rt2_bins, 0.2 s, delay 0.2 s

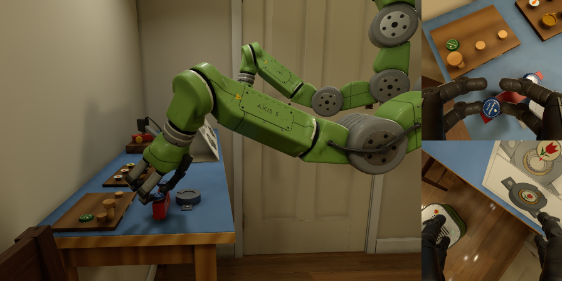R 548 -202 119, 19 23 -95, 80 -60 2, 126, tips 18 -74 147, 18 74 147, -18 74 147, -18 -74 147. L 635 292 55, 53 -14 -84, -25 -97 0, 14, tips 18 17 129, 18 -13 128, -18 -19 130, -18 19 130. Base. Camera 350 776 288, 28 -93 -23, -96 -28 -3

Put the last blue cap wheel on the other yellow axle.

0 128 128 128 128 128 128 0 128 128 128 128 128 128 128 128 128 128 128 128 128 128 128 128 128 128 180 128 130 128 128 126 128 128 125 129 128 131 128 128 128 128
